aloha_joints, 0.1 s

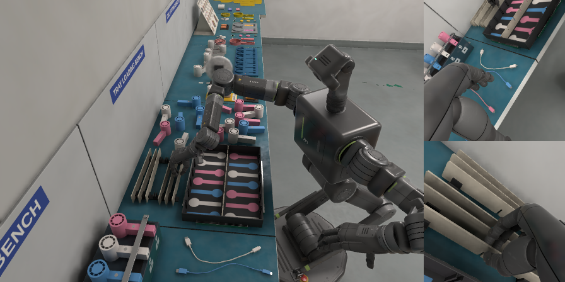R joints 106 32 -110 98 50 -75 99, 599 -160 829, 8 -3 -100, 92 -38 9, 6, tips 15 36 125, 24 58 126, 7 57 124, -10 40 66, -21 39 59. L joints 114 107 -70 112 125 -95 -36, 277 441 1030, 0 0 -100, -62 78 0, 96, tips 15 12 123, 21 -106 124, 4 -106 125, -13 -107 122, -28 -104 102. Torso joints 196. Base. Camera 727 725 1736, -23 -74 -64, -96 29 0
[1.989, 1.873, -1.223, 1.958, 2.180, -1.658, -0.622, 1.00, 0.015, 0.012, 0.123, 0.021, -0.106, 0.124, 0.004, -0.106, 0.125, -0.013, -0.107, 0.122, -0.028, -0.104, 0.102, 1.850, 0.560, -1.927, 1.714, 0.881, -1.315, 1.735, 0.06, 0.015, 0.036, 0.125, 0.024, 0.058, 0.126, 0.007, 0.057, 0.124, -0.010, 0.040, 0.066, -0.021, 0.039, 0.059, 0.196, 0.000, 0.000, 0.000]

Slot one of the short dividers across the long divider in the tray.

[1.989, 1.872, -1.223, 1.958, 2.180, -1.658, -0.622, 1.00, 0.015, 0.012, 0.123, 0.021, -0.106, 0.124, 0.004, -0.106, 0.125, -0.013, -0.107, 0.122, -0.028, -0.104, 0.102, 1.849, 0.561, -1.927, 1.712, 0.882, -1.313, 1.734, 0.01, 0.015, 0.041, 0.125, 0.024, 0.052, 0.126, 0.007, 0.054, 0.125, -0.010, 0.040, 0.066, -0.021, 0.039, 0.059, 0.196, 0.000, 0.000, 0.000]
